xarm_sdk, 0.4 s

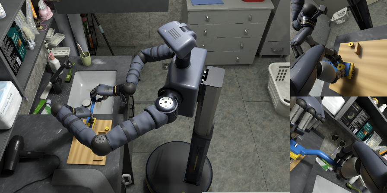R 519 117 1098, 63 14 -77, 73 23 64, 9, tips 15 34 125, 22 59 125, 4 58 124, -13 55 122, -28 56 109. L 494 276 1086, 1 -2 -100, 62 79 -1, 13, tips 16 -33 124, 24 -62 125, 5 -59 125, -10 -43 56, -22 -42 51. Base. Camera -105 980 2323, 22 -60 -77, -95 -30 -3
right.set_servo_cartesian([518.7, 116.7, 1097.6, 140.0, 2.1, 105.4])
right.set_gripper_position(80)
right.move_thumb(15.4, 34.1, 124.5)
right.move_index(21.9, 58.6, 125.0)
right.move_middle(4.5, 57.6, 124.4)
right.move_ring(-12.9, 55.4, 121.6)
right.move_little(-27.5, 55.6, 109.4)
left.set_servo_cartesian([493.6, 276.2, 1086.3, -179.5, 0.8, 142.0])
left.set_gripper_position(112)
left.move_thumb(16.1, -33.1, 123.8)
left.move_index(23.9, -62.1, 124.7)
left.move_middle(5.5, -59.5, 124.6)
left.move_ring(-10.1, -43.0, 55.9)
left.move_little(-21.8, -42.0, 50.9)
base.move(0.0, 0.0, 0.0)

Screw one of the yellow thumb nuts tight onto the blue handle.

right.set_servo_cartesian([518.2, 116.3, 1098.2, 140.0, 2.0, 105.5])
right.set_gripper_position(0)
right.move_thumb(15.1, 51.1, 118.6)
right.move_index(21.2, 50.1, 122.0)
right.move_middle(4.7, 50.9, 121.4)
right.move_ring(-12.6, 53.9, 120.7)
right.move_little(-27.5, 55.5, 109.4)
left.set_servo_cartesian([493.4, 275.6, 1086.6, -180.3, 0.1, 86.4])
left.set_gripper_position(0)
left.move_thumb(14.2, -46.1, 119.8)
left.move_index(22.8, -56.1, 122.8)
left.move_middle(5.6, -52.7, 121.8)
left.move_ring(-10.2, -43.3, 55.7)
left.move_little(-21.5, -41.9, 50.9)
